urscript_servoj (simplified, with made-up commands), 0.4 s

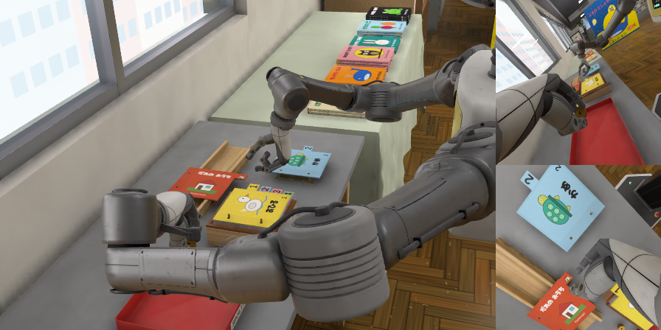R joints 39 47 -26 106 -128 99 38, 627 -240 80, 82 5 -57, -57 -3 -82, 12, tips 15 31 134, 16 71 136, 6 47 80, -11 44 71. L joints 74 89 -91 95 -18 57 89, 554 316 213, 0 -31 -95, -17 94 -30, 16, tips 16 -33 134, 26 -65 135, 7 -65 134, -11 -47 60. Torso joints 651. Base. Camera 139 1069 816, 32 -82 -47, -94 -34 -5
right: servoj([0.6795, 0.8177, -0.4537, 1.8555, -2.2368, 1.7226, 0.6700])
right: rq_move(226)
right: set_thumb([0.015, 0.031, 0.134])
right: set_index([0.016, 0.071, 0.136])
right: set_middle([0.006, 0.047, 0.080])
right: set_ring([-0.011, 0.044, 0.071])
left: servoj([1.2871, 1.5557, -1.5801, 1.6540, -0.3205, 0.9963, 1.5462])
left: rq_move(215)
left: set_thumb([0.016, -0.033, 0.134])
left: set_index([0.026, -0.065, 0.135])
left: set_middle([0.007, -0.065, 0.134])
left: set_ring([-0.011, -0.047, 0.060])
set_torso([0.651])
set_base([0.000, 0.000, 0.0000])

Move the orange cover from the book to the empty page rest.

right: servoj([0.6059, 0.9180, -0.4088, 1.8908, -2.0562, 1.5389, 0.2673])
right: rq_move(240)
right: set_thumb([0.015, 0.032, 0.134])
right: set_index([0.016, 0.070, 0.136])
right: set_ring([-0.011, 0.044, 0.072])
left: rq_move(252)
left: set_thumb([0.013, -0.048, 0.130])
left: set_index([0.024, -0.057, 0.132])
left: set_middle([0.007, -0.060, 0.131])
left: set_ring([-0.011, -0.046, 0.060])
set_base([0.000, 0.000, 0.0002])
